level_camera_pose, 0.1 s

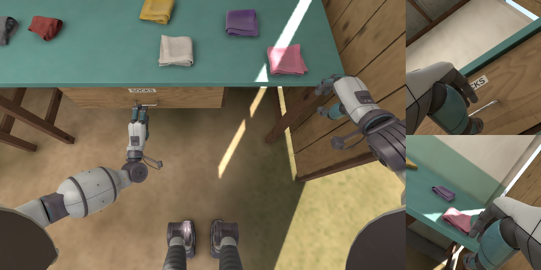R 361 523 314, 0 92 40, 0 -40 92, 33, tips 21 31 153, 30 85 154, 6 85 155. L -252 773 398, 1 37 93, 0 93 -37, 32, tips 21 -32 153, 30 -84 154, 6 -84 154. Base. Head 0 69. Camera 1430, 0 93 36, 100 0 0
R590631329500592540500460592033t500500500i500500500m500500500 L437693349501537593500593463032t500500500i500500500m500500500 B500500500 E500500

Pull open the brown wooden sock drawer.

L437693351501537593500593463032t500501500m500501500 E500499
